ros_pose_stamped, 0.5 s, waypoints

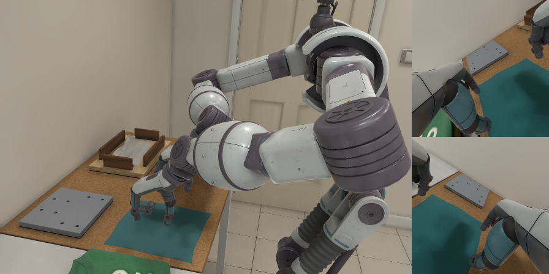R 498 202 99, -1 5 -100, 100 -3 -1, 42, tips 21 15 154, 21 100 155, 9 54 93. L 503 401 98, -1 -5 -100, -100 3 1, 43, tips 21 -15 153, 21 -101 155, 9 -54 93. Base. Camera 209 1259 697, 17 -92 -36, -98 -20 6
right_pose: {position: {x: 0.4978, y: 0.2016, z: 0.0994}, orientation: {x: -0.717, y: -0.696, z: -0.013, w: 0.021}}
right_gripper: {position: 0.0422}
right_thumb: {thumb_x: 0.0209, thumb_y: 0.0148, thumb_z: 0.1537}
right_index: {index_x: 0.0211, index_y: 0.1004, index_z: 0.1548}
right_middle: {middle_x: 0.0086, middle_y: 0.0543, middle_z: 0.0931}
left_pose: {position: {x: 0.5034, y: 0.4013, z: 0.0977}, orientation: {x: 0.698, y: -0.716, z: 0.014, w: 0.022}}
left_gripper: {position: 0.0426}
left_thumb: {thumb_x: 0.0215, thumb_y: -0.0147, thumb_z: 0.1529}
left_index: {index_x: 0.0210, index_y: -0.1013, index_z: 0.1550}
left_middle: {middle_x: 0.0090, middle_y: -0.0541, middle_z: 0.0931}
base: {forward: 0.0000, left: 0.0000, turn_left: 0.000}

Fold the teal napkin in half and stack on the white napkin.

right_pose: {position: {x: 0.4970, y: 0.2057, z: 0.0419}, orientation: {x: -0.720, y: -0.694, z: -0.017, w: 0.021}}
right_index: {index_x: 0.0215, index_y: 0.1008, index_z: 0.1548}
right_middle: {middle_x: 0.0086, middle_y: 0.0544, middle_z: 0.0924}
left_pose: {position: {x: 0.5059, y: 0.4034, z: 0.0425}, orientation: {x: 0.694, y: -0.719, z: 0.013, w: 0.021}}
left_gripper: {position: 0.0423}
left_thumb: {thumb_x: 0.0212, thumb_y: -0.0146, thumb_z: 0.1529}
left_index: {index_x: 0.0212, index_y: -0.1019, index_z: 0.1552}
left_middle: {middle_x: 0.0090, middle_y: -0.0544, middle_z: 0.0926}
